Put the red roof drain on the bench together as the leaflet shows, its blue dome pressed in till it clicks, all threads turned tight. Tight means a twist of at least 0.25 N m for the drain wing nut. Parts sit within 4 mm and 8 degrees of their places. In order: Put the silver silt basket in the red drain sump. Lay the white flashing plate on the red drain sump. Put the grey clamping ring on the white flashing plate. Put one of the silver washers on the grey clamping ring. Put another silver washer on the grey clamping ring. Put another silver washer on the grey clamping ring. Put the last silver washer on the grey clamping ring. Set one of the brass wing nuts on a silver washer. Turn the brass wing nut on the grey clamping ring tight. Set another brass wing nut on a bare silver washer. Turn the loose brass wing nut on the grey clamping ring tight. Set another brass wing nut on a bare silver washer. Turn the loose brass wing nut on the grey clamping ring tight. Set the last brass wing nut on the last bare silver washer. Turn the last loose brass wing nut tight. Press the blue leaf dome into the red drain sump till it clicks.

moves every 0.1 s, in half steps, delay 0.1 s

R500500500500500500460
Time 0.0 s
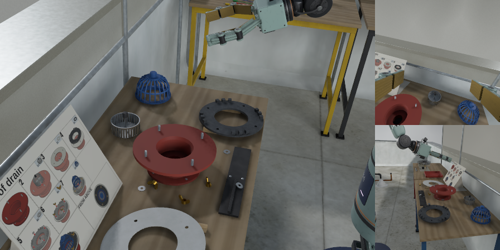C533 R524623582406534504503497600176e654491551

R494510500499500498460
R482522503500498494460
R460548506501496487460
R438570510501494480460
R421594510501494474460
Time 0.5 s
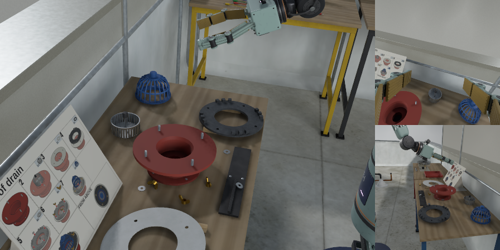C533 R519629582408540503501497600139e650492553

R411604512500492472460
R411608512501492470460
R409608515501492470460
R411606512501492470460
R411604512502494471466
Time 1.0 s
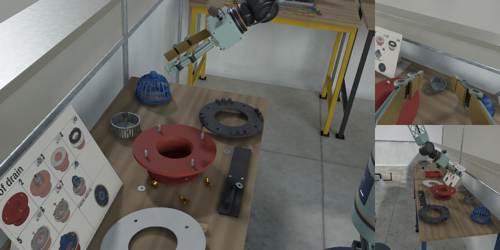C533 R496656585421561496493497600077e624504562

R419594513503494473500
R433578510502496478500
R441564509502496482500
R449556506503496484500
R451554506503496486500
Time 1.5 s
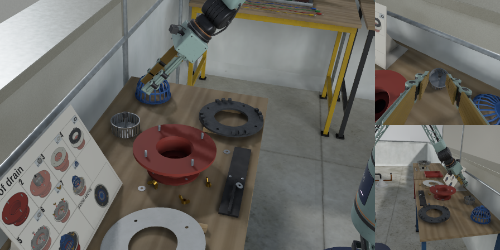C533 R478678588436577492486499599050e601519568

R453550507502498489500
R454550509502498489500
R456548508501498487500
R458548507501498487500
R463540505501498491500
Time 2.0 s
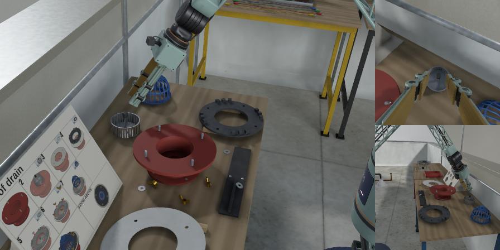C533 R466691590447584491483500599050e586531570

R474528503500498496500
R484514502501498497500
hold
hold
hold
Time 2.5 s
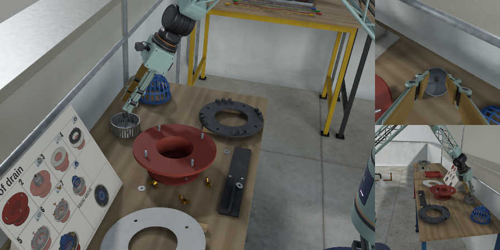C533 R461697591451587490481500598050e579538571

hold
R495516498
R490532497
R488548496
R489548498
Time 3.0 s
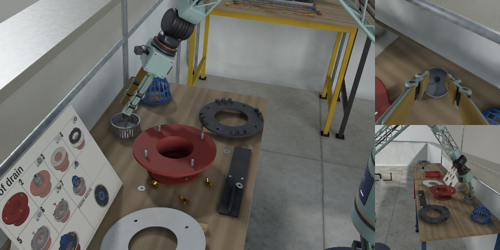C533 R460701590451587490481500598050e578540571

R491536499
R494522500
R497504499
hold
hold
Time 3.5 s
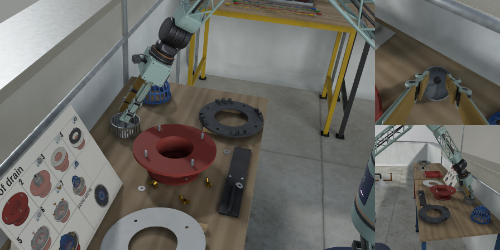C533 R458708590451587490481500598050e573546572

R501500502500502500460
hold
hold
hold
hold
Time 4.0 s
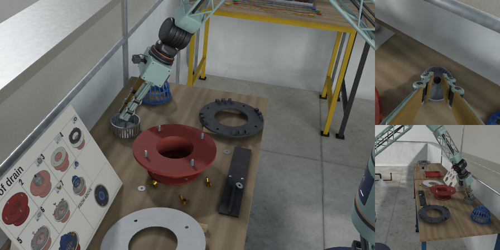C533 R458708590451587491482500598019e573545572

hold
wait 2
R502490499
R505478496500498500500
R513452484
R524430472500496500500
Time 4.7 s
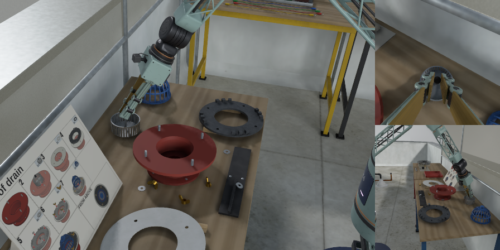C533 R459706590451587491482500598019e574544572

R540410453500492500500
R554400439500490500500
R566406426499488498500
R574420417499488496500
R579446409499488496500
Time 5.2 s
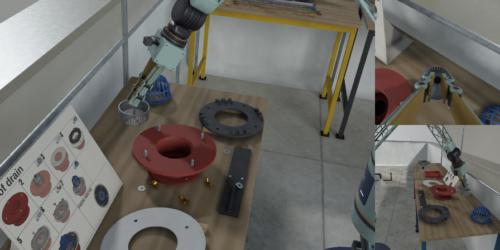C533 R470684578450586489476499597019e589526563

R587468401499488496500
R591488396499486496500
R592502393497486497500
R586512399497488497500
R576518412497488497500
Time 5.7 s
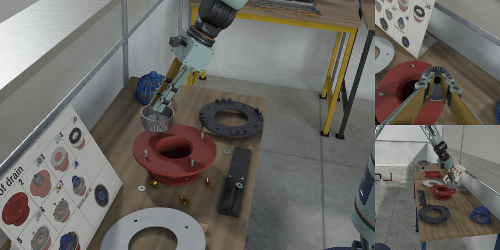C533 R491676553451586485467498594019e605512550

R557520436
R537518461497494497500
R518514480
hold
hold
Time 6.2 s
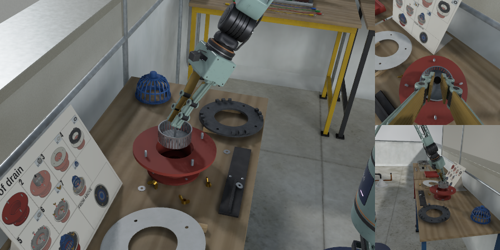C533 R504680539453586482462499592019e609509544

hold
R499508498
R499518498499500498500
R497536499
R498548501
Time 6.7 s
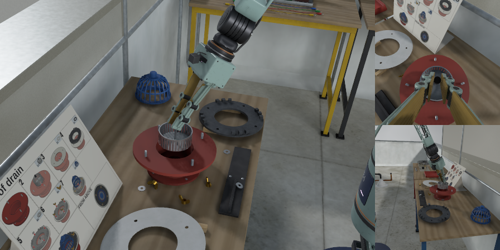C533 R504682538454587481462500592019e607510544

R500560500
R502560499500500500500
R502552499
R500542500
R502528499
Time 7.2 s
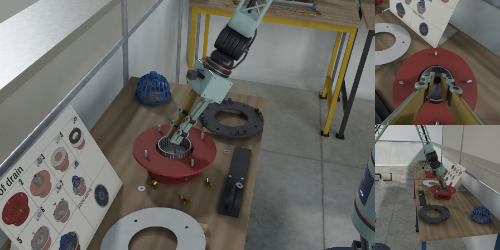C533 R504696538454587480461501592019e596518546

R500514500
R502504499
hold
hold
hold
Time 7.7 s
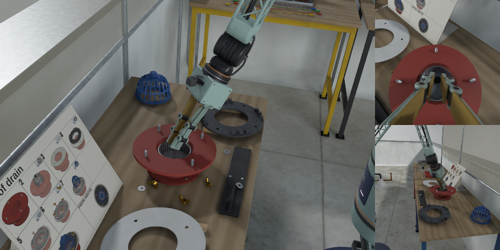C533 R504700538454587481461500592019e593520546

R500500500500500500521
hold
hold
hold
hold
hold
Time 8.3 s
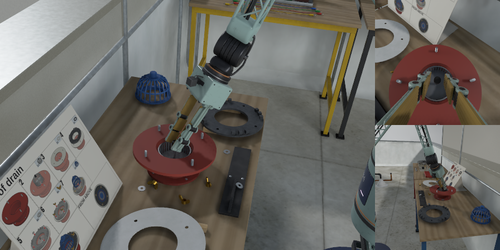C533 R504700538454587481461500592040e593520546

R500496500
R500488500
R500474500500498500500
R500460500500496500500
R498454494502486499500
R498460484506474500500
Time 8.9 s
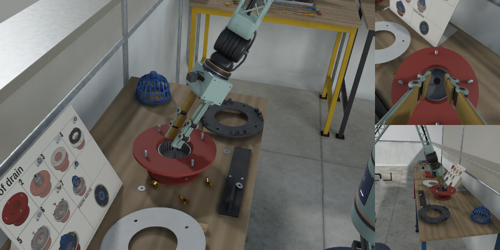C533 R504695538454587480460500592040e596517546

R494472468509458501540
R492484450511444502540
R490494438513432501540
R489500430513428501540
R489498430513426501538
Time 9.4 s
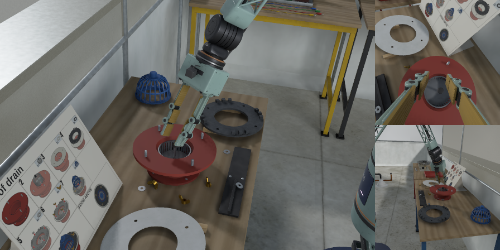C533 R502689528463589472428492569058e598516543

R488498428513426501500
R488500428513426501500
R489506430514428503500
R489510430512428504500
R489516430511428502500
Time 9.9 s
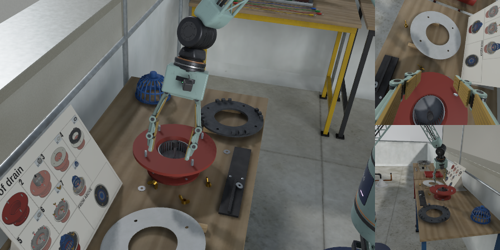C533 R499689510484593467401486509096e590521535

R487520430513426501500
R487522432514426503500
R490522433514428503500
R491528435514430503500
R490536440514430503500
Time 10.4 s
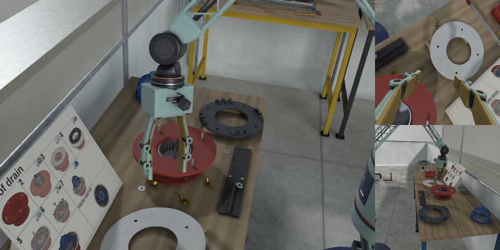C533 R496693493502597474418487444096e580531521

R492546450514428503500
R493552458514430503500
R493554464512436504500
R497544474510448503500
R497532482507464502500
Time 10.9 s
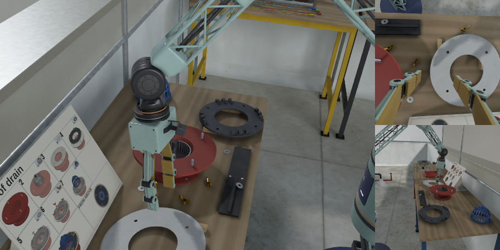C533 R494705480512599492467496406096e571543505

R498518488505480502500
hold
hold
hold
hold
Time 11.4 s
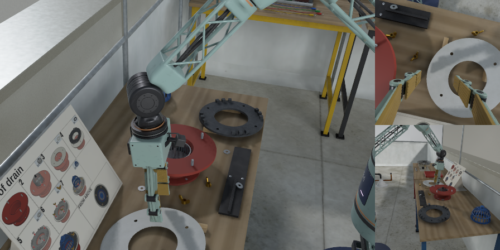C533 R494709478512599498485500401096e569547500

R500508500
R500518500
R502530499498500501500
R502536499
R503536501
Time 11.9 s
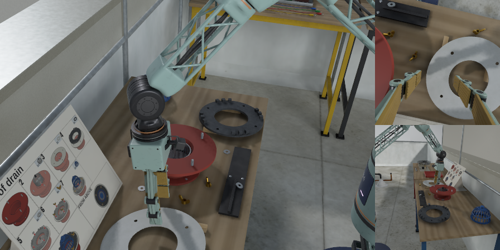C533 R494713477512599497484499401096e568548500

R502532499
R504520499
R502510499
R500504500
hold
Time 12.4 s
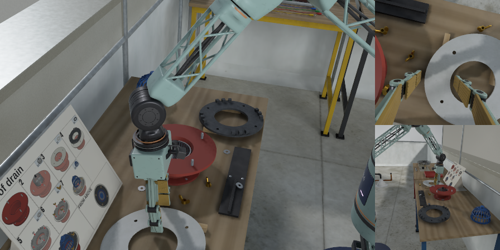C533 R494719477512599497484499401096e565551499

R500500500500500500466
hold
hold
hold
hold
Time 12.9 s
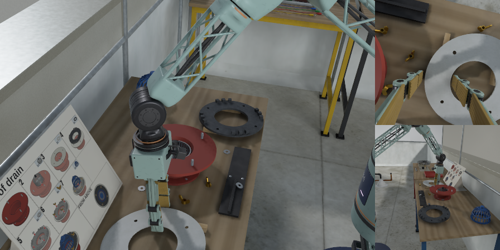C533 R494720477511599497484499401081e565551499

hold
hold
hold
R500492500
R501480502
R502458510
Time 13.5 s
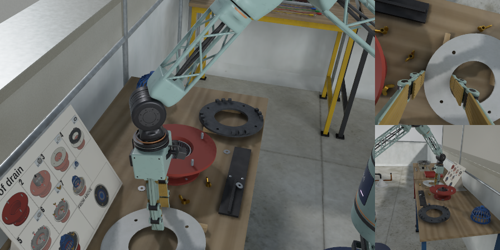C533 R494719477512599497484499401074e565551499

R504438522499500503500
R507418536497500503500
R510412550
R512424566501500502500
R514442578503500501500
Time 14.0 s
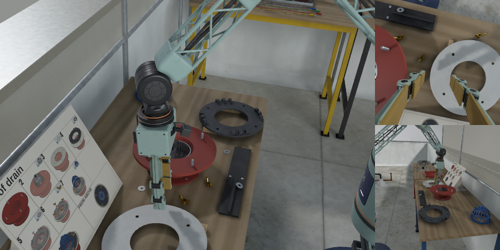C533 R496703484509600497484498401074e574540505

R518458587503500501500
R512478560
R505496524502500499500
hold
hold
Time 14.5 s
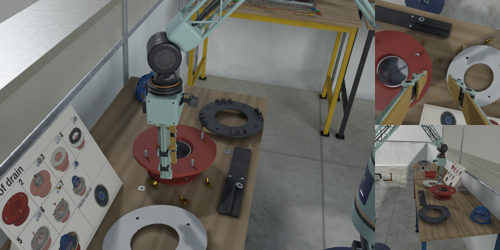C533 R499694500506600497484498401062e580531515

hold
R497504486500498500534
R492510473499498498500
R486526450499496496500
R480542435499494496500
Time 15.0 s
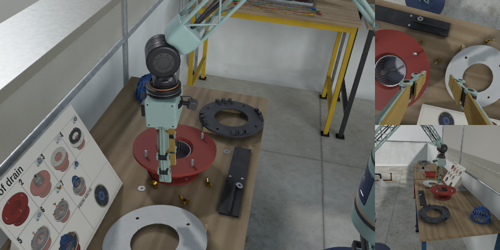C533 R498695497507600497485498401075e579532513

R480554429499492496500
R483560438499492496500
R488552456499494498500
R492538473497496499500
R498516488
